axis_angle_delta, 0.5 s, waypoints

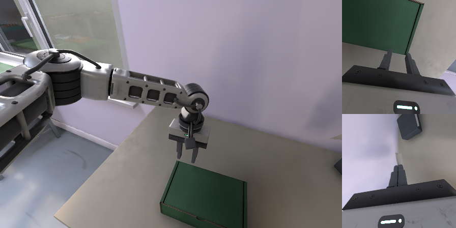R 513 -392 310, 57 -27 -77, -82 -10 -57, 0. L 444 52 144, -10 1 -99, 10 100 0, 36. Base. Camera 123 21 569, 76 20 -62, 25 -97 0

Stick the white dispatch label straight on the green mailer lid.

right position: -7.2 17.1 -0.3; rotation: 0.06 -0.74 -0.67 7.6; gripper: 0.0
left position: 0.0 0.0 0.0
base: 0.0 0.0 0.0
